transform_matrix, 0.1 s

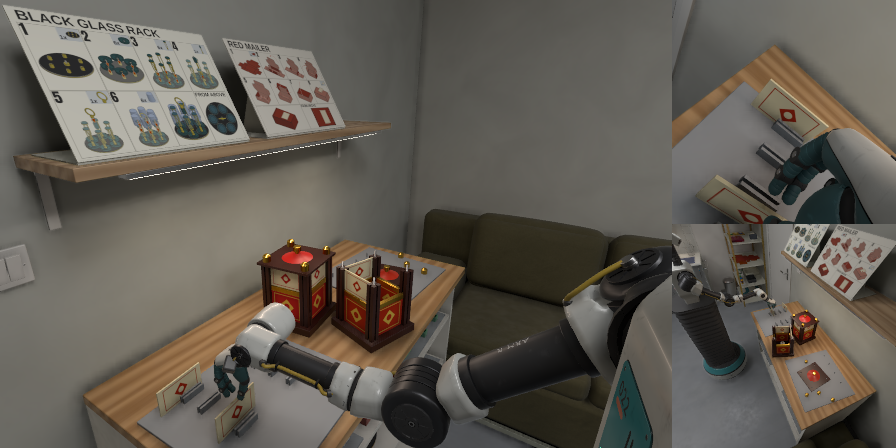R 667 -206 98, 0 0 -100, 100 -2 0, 16, tips 15 31 125, 24 62 125, 6 62 125, -10 40 66, -21 39 60. Base. Camera 168 286 724, 43 -84 -33, -89 -45 0
matrix: 0.020 1.000 -0.004 0.667 1.000 -0.020 0.002 -0.206 0.002 -0.004 -1.000 0.098; gripper: 0.016; thumb: 0.015 0.031 0.125; index: 0.024 0.062 0.125; middle: 0.006 0.062 0.125; ring: -0.010 0.040 0.066; little: -0.021 0.039 0.060
base: 0.000 0.000 0.000

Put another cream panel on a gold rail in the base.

matrix: 0.020 1.000 -0.004 0.667 1.000 -0.020 0.002 -0.206 0.002 -0.004 -1.000 0.093; thumb: 0.015 0.032 0.125; index: 0.024 0.062 0.126; middle: 0.006 0.062 0.126; ring: -0.010 0.040 0.067; little: -0.020 0.039 0.059
